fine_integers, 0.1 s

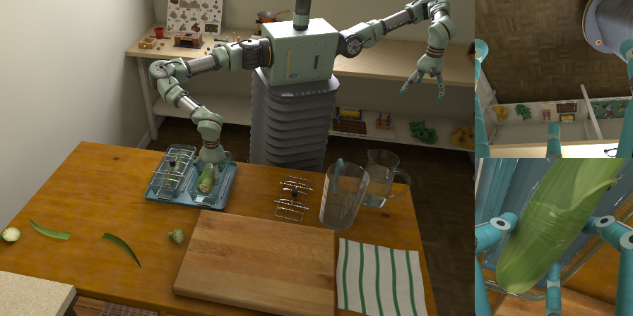R 356 -439 77, 0 0 -100, 42 91 0, 72, tips 0 -51 146, 35 20 146, -36 20 146. L 301 428 302, 0 0 -100, 0 -100 0, 142, tips 0 82 147, 71 -41 147, -71 -41 147. Base. Camera 1374 -588 1031, -74 18 -65, 24 97 0
35624,-43948,7670,6823,30648,-32,7200,0,-5065,14639,3512,1984,14599,-3581,2001,14588,30096,42807,30163,31409,2,-37,14210,0,8201,14657,7109,-4105,14653,-7109,-4103,14653,0,0,0

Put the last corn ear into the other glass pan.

35642,-43907,7138,6831,30656,-45,5712,0,-3599,14446,3043,906,14398,-3257,1040,14403,30077,42803,30171,31404,3,-45,14210,0,8202,14656,7110,-4106,14652,-7111,-4104,14652,5,-1,0
